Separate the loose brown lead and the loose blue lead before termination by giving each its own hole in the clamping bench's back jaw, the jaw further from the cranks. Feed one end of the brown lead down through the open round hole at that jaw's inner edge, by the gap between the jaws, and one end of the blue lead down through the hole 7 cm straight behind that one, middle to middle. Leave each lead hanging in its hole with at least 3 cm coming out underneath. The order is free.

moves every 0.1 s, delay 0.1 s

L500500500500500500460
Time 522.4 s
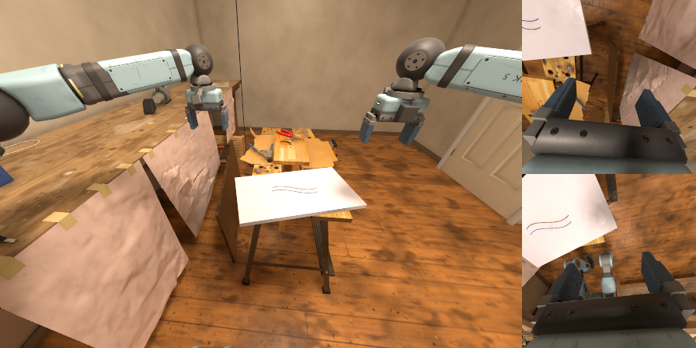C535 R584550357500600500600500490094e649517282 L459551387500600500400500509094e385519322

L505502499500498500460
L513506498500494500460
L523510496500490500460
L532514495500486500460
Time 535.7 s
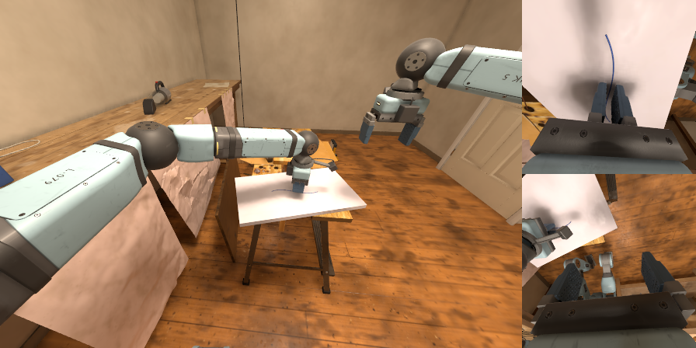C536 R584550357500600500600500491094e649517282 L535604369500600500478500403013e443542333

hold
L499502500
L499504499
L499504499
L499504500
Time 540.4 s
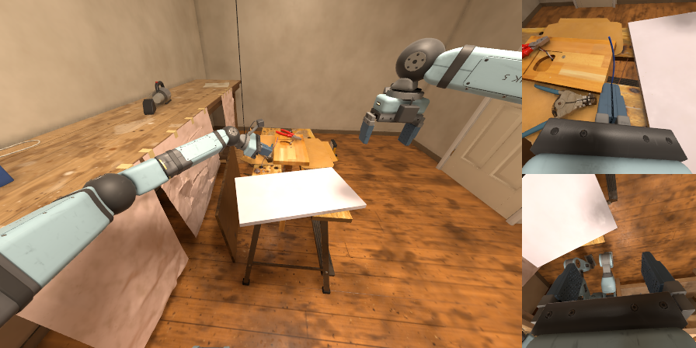C535 R584550357500600500600500491094e649517283 L511590415583553518504527404001e410569329

L500518502491498505500
L497519501491499504500
L496518502491500505500
L495516502490501508500
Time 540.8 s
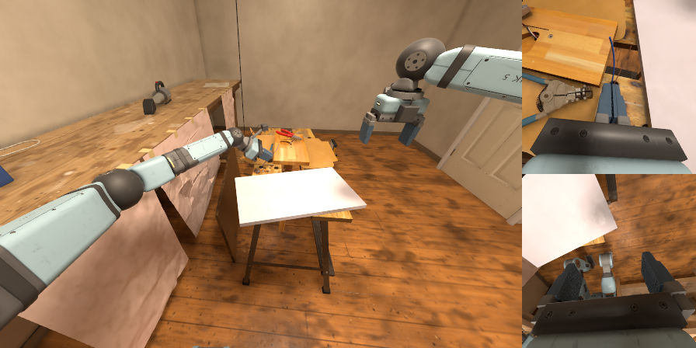C535 R584550357500600500600500491094e649517282 L510598416578561512504514401001e415568330

L494514501491502511500
L494510499494506513500
L495506499497511513500
L495503498499513513500
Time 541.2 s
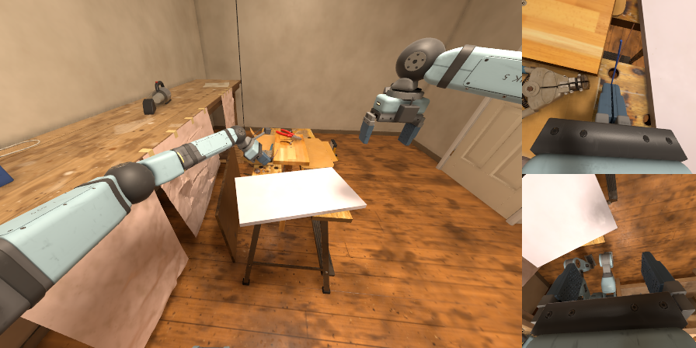C535 R584550357500600500600500491094e649517283 L508603416566575498493504400001e425563332

L495503498500512513500
L495503498502511514500
L496503499504511514500
L496503499505512513500
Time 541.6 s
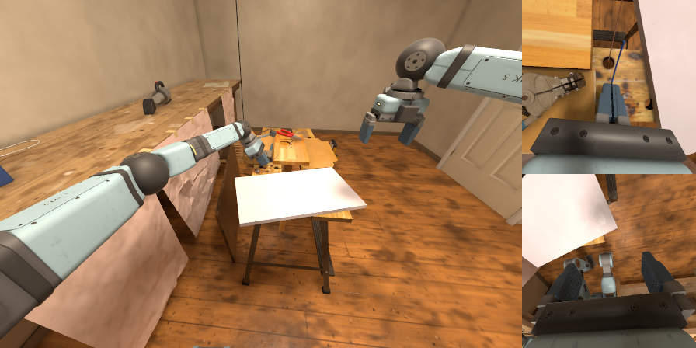C535 R584550357500600500600500491094e649517283 L506605415549587490475503403001e434557333

L496503499505512513500
L496503499505510514500
L498503499506510514500
L497503500507510514500e508489499
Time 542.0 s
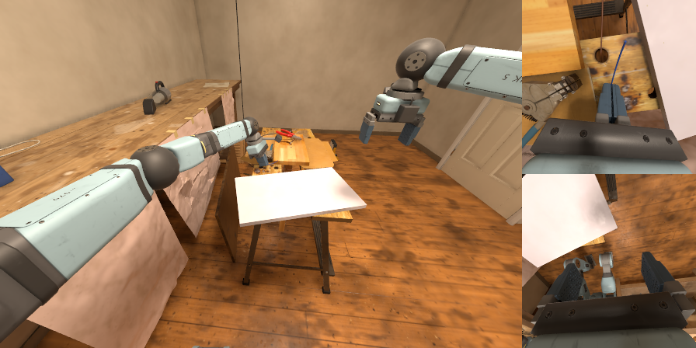C535 R584550357500600500600500491094e649517283 L504606415528596491458504409001e441554333

L498504499508509513500
L501504498508508513500
L503504498508507512500
L504504497506505510500
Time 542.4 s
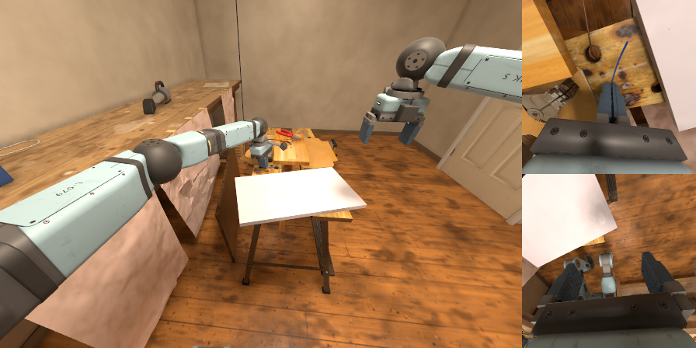C535 R584550357500600500600500491094e649517283 L505607414508600501446505416001e443550333

L503504497504503507512
L503502498
hold
L500500500500500500500
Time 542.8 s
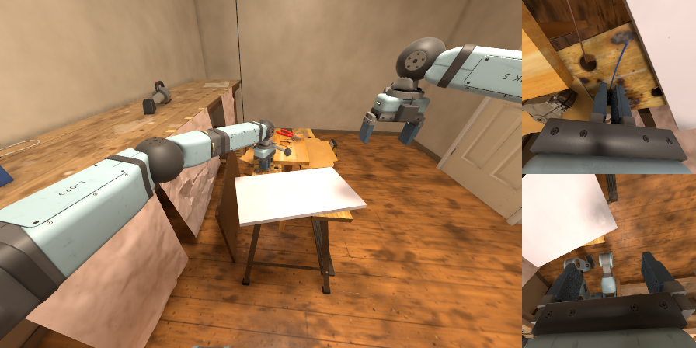C535 R584550357500600500600500491094e649517283 L506608413502600505443505418013e444550333

hold
hold
hold
L500491499
